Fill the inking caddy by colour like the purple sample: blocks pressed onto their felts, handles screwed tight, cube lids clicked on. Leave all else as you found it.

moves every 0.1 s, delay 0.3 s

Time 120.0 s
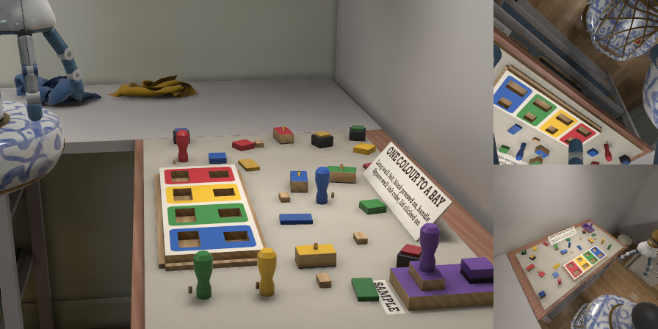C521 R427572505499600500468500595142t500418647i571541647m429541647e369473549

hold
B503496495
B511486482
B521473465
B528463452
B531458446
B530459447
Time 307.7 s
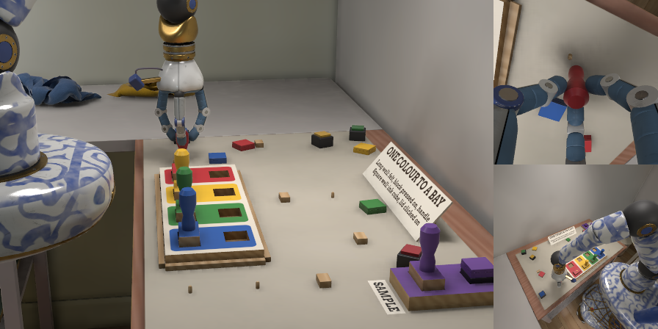C521 R471617601499600499503501600022t500482647i517510647m484509647e439493558

hold
R500498500
R500492500i491495496
R500484499
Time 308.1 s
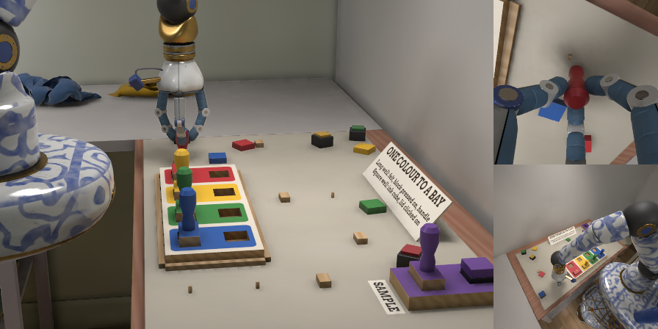C521 R471618601499600499503501600020t500483646i516509646m485509647e439493558

R500472498500498500500
R500465495500493500500
R500471487500478500500
R500482478499462501500t500509496i489494494m511493494
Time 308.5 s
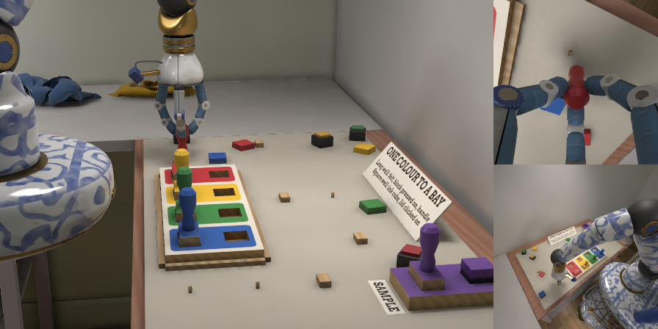C521 R471613601499600499502501600020t500483646i516509646m485509647e438491556

R501490474499454501500i487493493m513492493
R501493474499453500500t500510495
R501496474500453500500
R501497474500453500500e500492482
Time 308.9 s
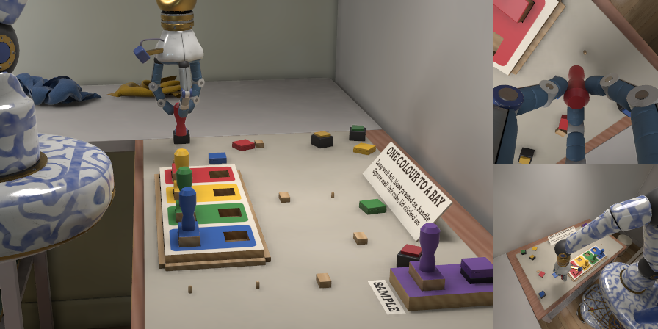C521 R471602595498600499463500593019t500483646i516509646m485509646e437485547

R501498473499453501500
R500499474499453500500
R501501474499454500500
R501502474499454500500
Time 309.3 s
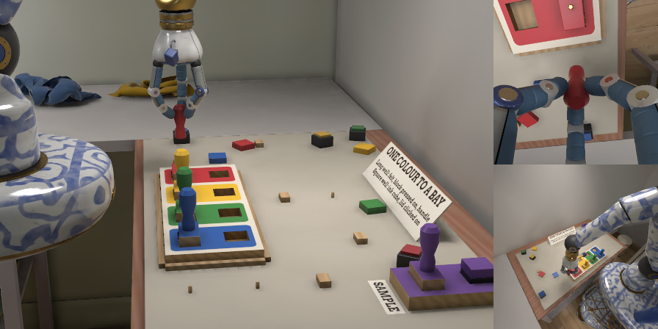C521 R471600584499600500412499548019t500483646i516509646m485509646e437480537

R501504476499457501500
R501505479500463501500
R501506486500474500500
R500507492500484500500
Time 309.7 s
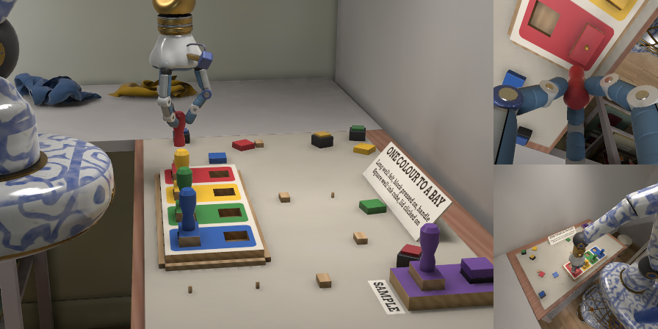C521 R471601573498600499402498482019t500483646i516509646m485509646e437478530

R500505496
R500502498500498500500t500507497i491495496m509494495
hold
hold
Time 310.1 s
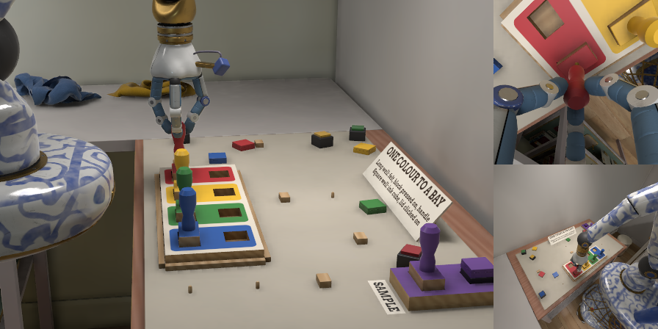C521 R471603568498600500413498450019t500483646i516509646m485509646e439478526

R501503501
R501507501
R501509500
R500509500
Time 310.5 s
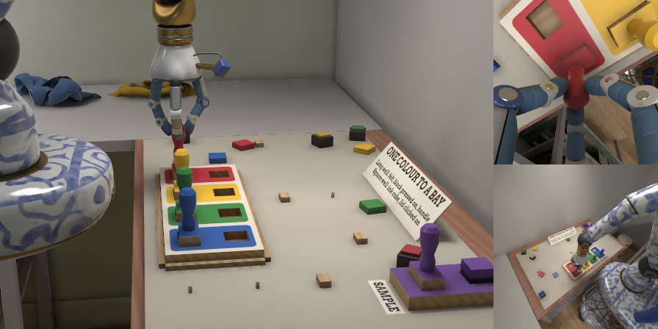C521 R471604568498600500414498450019t500483646i516509646m485509646e439478526

R500507500
R500505500500502500500
R501503499500512500500
R501503499500525500500t500508497i489495495m511494495
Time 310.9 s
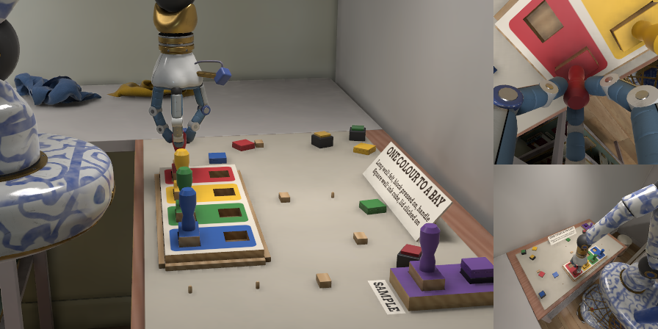C521 R471607568498600500414498450019t500483646i516509646m485509646e442479528

R501503499500538500500t500509496i488494494m512493494
R500502499500548500500t500510496i487493494m513492494
R500502500500553500500
R500502500500554500500e491500511
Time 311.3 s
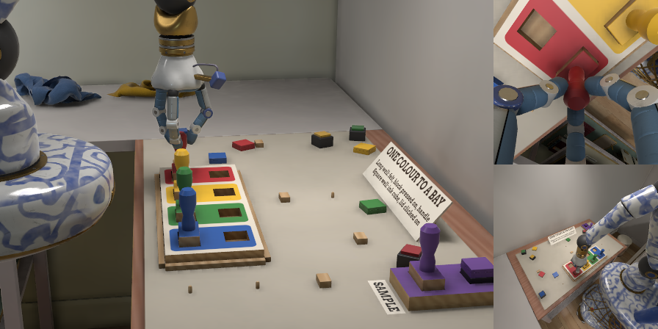C521 R472608568498600500404498473019t500483646i516509646m485509646e442480529

R500502499500554500500m513492493
R500503499500554500500
R500503499500554500500
R500502500500555501500
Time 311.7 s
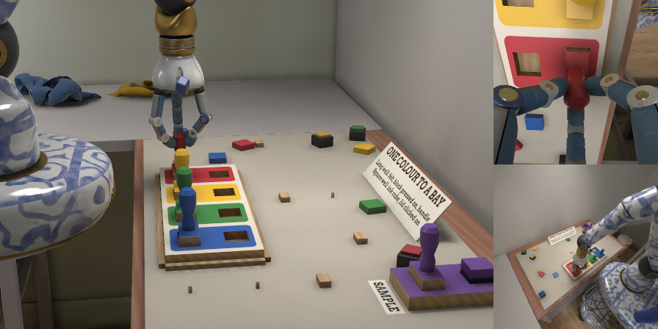C521 R472608567498600500411499546019t500483646i516509646m485509646e439479532

R499502500500554501500
R500503500500554500500
R499502500500554500500e491502512
R499502500500554501500
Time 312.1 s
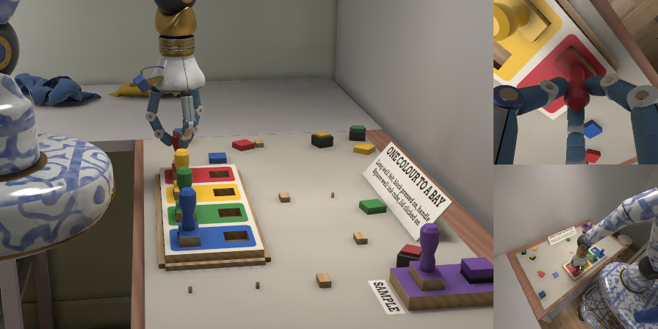C521 R472608567498600500471500596019t500483646i516509646m485509646e436479535

R499503500500554501500
R500503500500554500500
R499502500500555500500
R499502500500554501500
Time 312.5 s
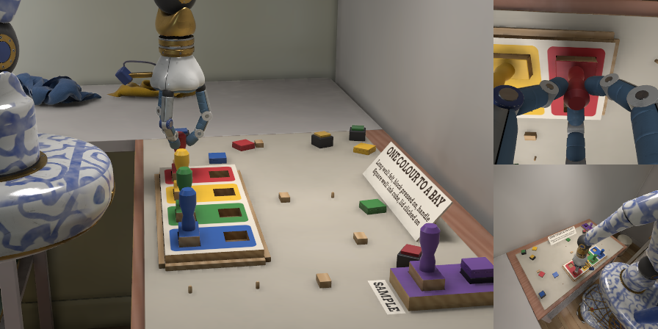C521 R472608567498600500546501589019t500483646i516509646m485509646e432479539

R499503500500554501500e492504513
R499503501500554501500
R499502501499554500500
R500503501499555501500
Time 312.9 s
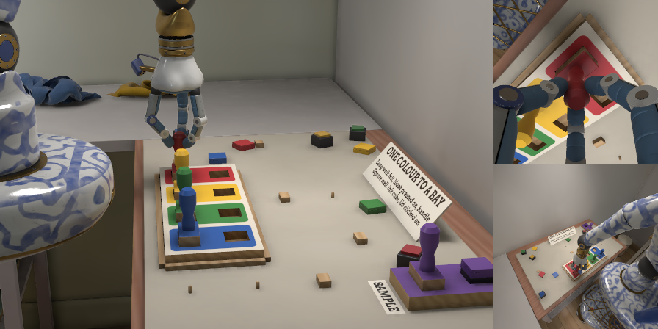C521 R472608567498600500596502529019t500483646i516509646m485509646e430480542

R500503501500554501500
R500502501500554500500e489506514
R499502500499554500500
R499503501500554500500
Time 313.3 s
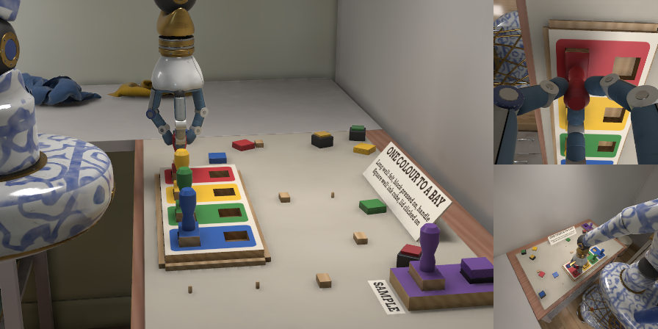C521 R472608567498600499588502452019t500483646i516509646m485509646e426481547

R500503501500554501500
R500502501500554501500e488510519
R500502501499554501500
R500503500499554501500
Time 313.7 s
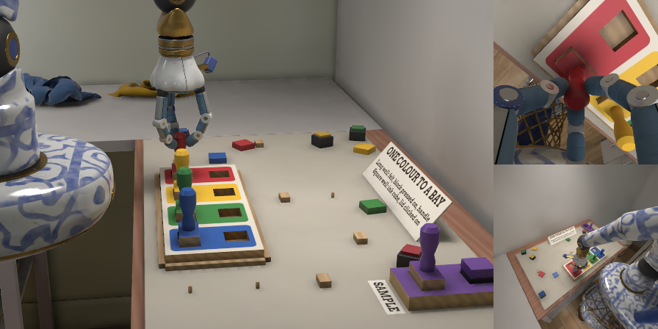C521 R472608567499600500529500404019t500483646i516509646m485509646e421483552

R500503500499554500500
R500502500499552500500
R500502500500544501500
R500502500500534501500t500508497i489495496m509494496
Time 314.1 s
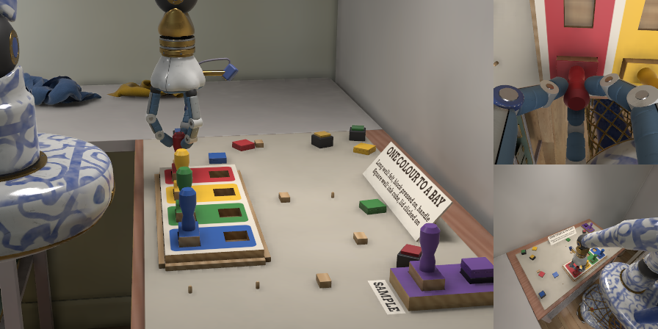C521 R472608567498600500452499412019t500483646i516509646m485509646e416487559

R500500500500519500500t500503499i496498499m503498499
R499497500500507500500t500499500i501500500m500501500
Rt500499500i501500500m499501500
R500499499500498500500t500498499i501501499m499501499
